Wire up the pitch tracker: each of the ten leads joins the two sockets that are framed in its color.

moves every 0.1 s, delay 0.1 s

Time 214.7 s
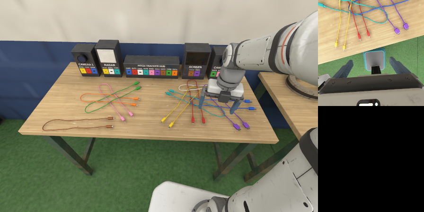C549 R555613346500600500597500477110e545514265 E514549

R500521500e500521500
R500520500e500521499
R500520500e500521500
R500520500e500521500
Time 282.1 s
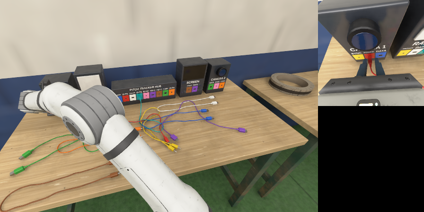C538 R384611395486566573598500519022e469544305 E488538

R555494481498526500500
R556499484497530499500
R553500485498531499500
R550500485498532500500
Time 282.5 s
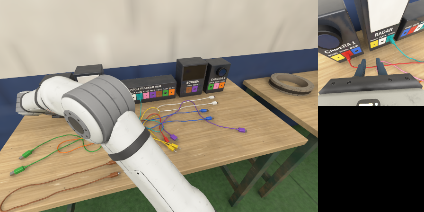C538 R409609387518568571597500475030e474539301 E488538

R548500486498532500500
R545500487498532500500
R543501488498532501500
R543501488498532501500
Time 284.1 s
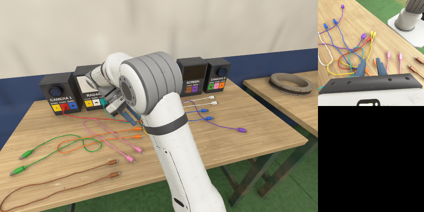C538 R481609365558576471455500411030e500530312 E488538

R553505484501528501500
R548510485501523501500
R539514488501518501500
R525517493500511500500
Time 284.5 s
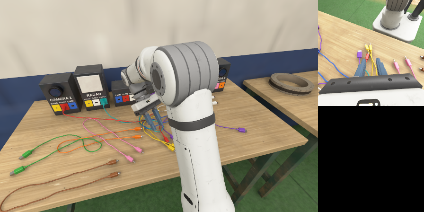C538 R502612359541578453425500434030e512526310 E488538

R512516497500505500500
R503512499
hold
R500501500
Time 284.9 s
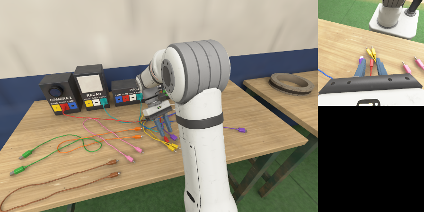C538 R507618357537578450420500440030e514527311 E488538

hold
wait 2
R501504499500500500494
R501510499500499500500
R501515499499498499500
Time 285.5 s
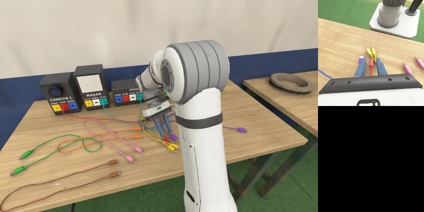C538 R508620357538578450420500440024e513527312 E488538

R500517499499498499500
R500516499
R500513499
R500508499
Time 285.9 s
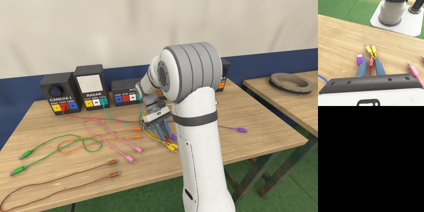C538 R508626357539577450421500438024e512529315 E488538

R500507500500500500476
hold
hold
R502506500
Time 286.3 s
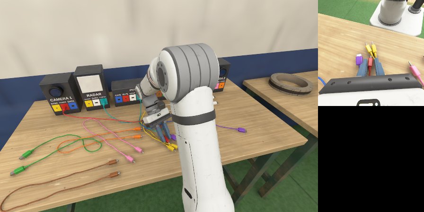C538 R508627357539577450421499438013e512529316 E488538

hold
hold
R502504500
R500501503
R499496505
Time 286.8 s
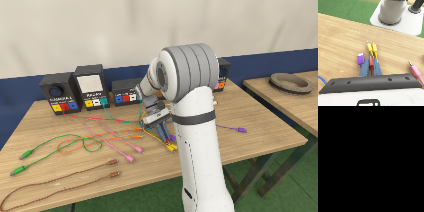C538 R507627357539577449421499438012e512529316 E488538

R499486505
R499476502
R500475500
R500480500
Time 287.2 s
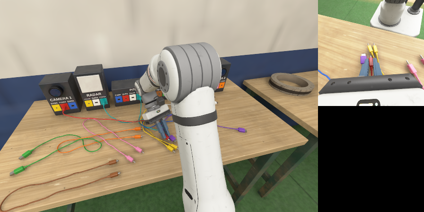C538 R507620358539577450421500438012e513528313 E488538

R500489500500499500500
hold
R500499500500500500500
hold
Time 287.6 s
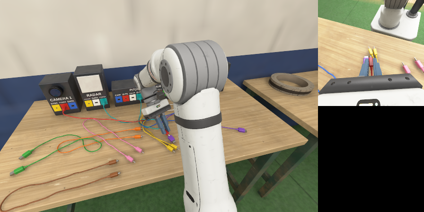C538 R507616358540577451422500438012e513527311 E488538

hold
hold
hold
R505498497
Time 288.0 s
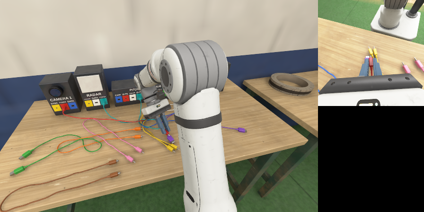C538 R507616358539577451422500438012e513527311 E488538

R511496494
R519492491
R525489488
R529487486
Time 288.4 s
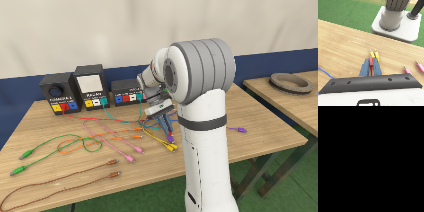C538 R515613355539578451422500438012e517524306 E488538

R530487485
R530487485
R530487485
R530487485
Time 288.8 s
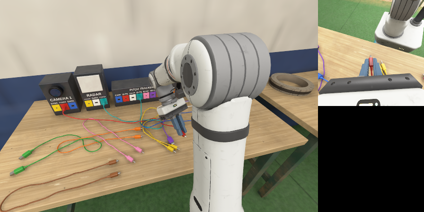C538 R527608348539578451422500438012e523520297 E488538

R530487486500498500500
R530486487500493500500
R526486490500488499500
R508490501499485499500
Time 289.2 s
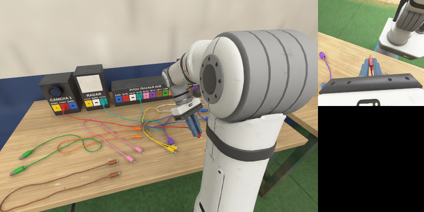C538 R539603343542578453426500433012e526518286 E488538

R489495514499483499500
R477499522499481499500
R473501522500480499500
R472502522500479500500
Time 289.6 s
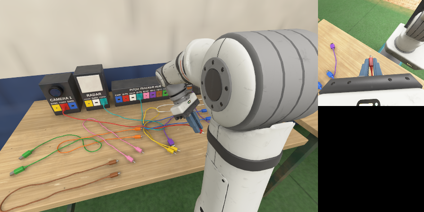C538 R532601350556576467449500414012e523518288 E488538

R472502523500478500500
R472502522500477500500
R472502522500475499500
R472502522500474499500
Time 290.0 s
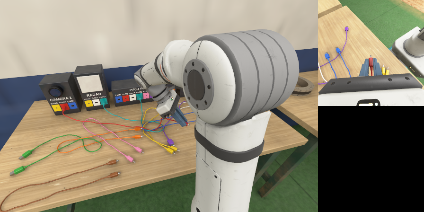C538 R522602359563576485477500403012e519519291 E488538

R472502522500474500500
R472501522500473500500
R473502522501472500500
R473502522501472500500
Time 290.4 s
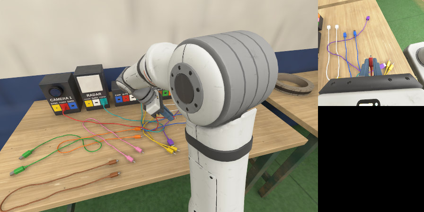C538 R509602368565575511516500401012e515519290 E488538

R473501521500472499500
R472501522500472499500
R471502522501472500500
R472502522501472500500
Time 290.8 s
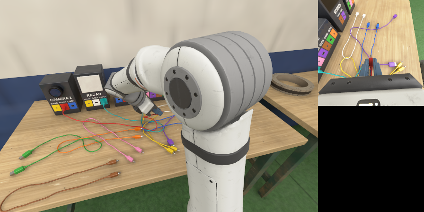C538 R498603378556574536555499416012e514519289 E488538

R472501522501472500500
R472502522501472500500
R473502522501473500500
R473501522501474500500
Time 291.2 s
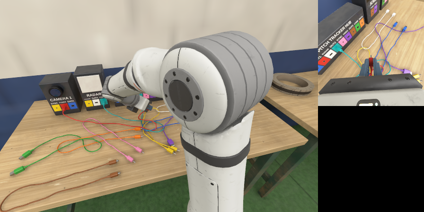C538 R485604387537573557584499446012e514519289 E488538

R472501522501475501500
R472502522501476501500
R472502522501477500500
R472503522501478500500
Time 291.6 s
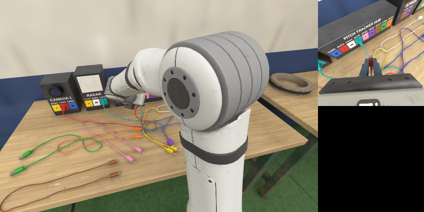C538 R472605398512573568599499484012e513520291 E488538

R473503522501480501500
R473504522501482501500
R474507521501483500500
R479513519501485500500
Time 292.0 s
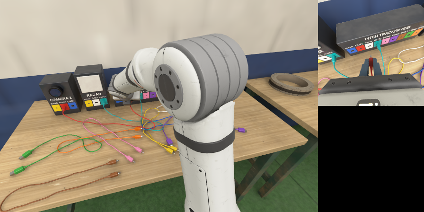C538 R462607407494572569600500509012e510522298 E488538

R484517517500488501500
R491518512500493501500
R496516509500497500500
R498512506500499500500
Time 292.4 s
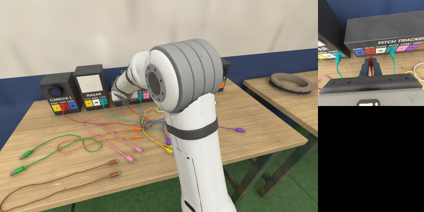C538 R456614413484572568597500523012e507526305 E488538

R499508505
R499503503
hold
R500500500
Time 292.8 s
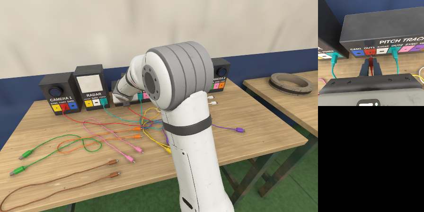C538 R455617415484572568597500524012e506527307 E488538

hold
hold
hold
R500499501501500500500
R499499503
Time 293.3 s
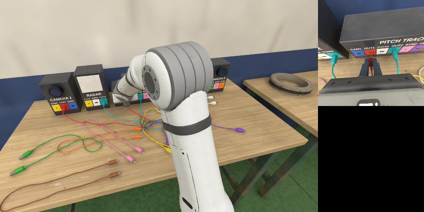C538 R455617415484571568597500524012e506527307 E488538

R499499504
R499499505
R499499505
R499500505
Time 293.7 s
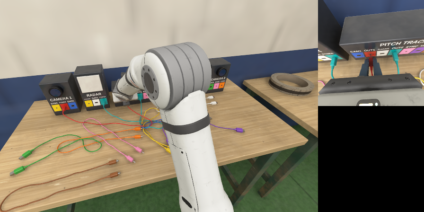C538 R455617417484571568597500524012e505527309 E488538

R499500505
R499500505
R498500507501500500500
R498501508
